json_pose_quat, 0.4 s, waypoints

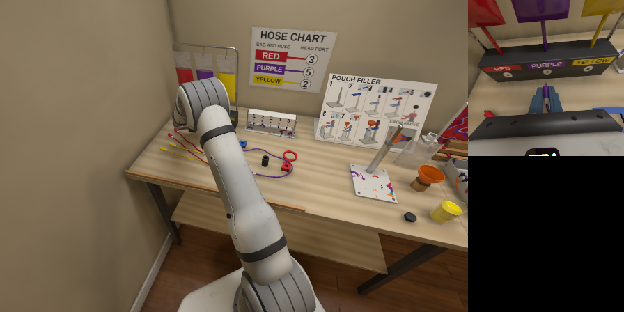R 823 -79 50, 61 -47 -64, -61 -79 0, 12. Base. Camera -1 117 649, 65 -29 -70, -41 -91 0
{"arm": {"position": [0.823, -0.079, 0.050], "rotation": [0.136, 0.857, -0.293, 0.401], "gripper": 0.012}, "base": [0.000, 0.000, 0.000]}

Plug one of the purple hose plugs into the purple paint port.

{"arm": {"gripper": 0.000}}
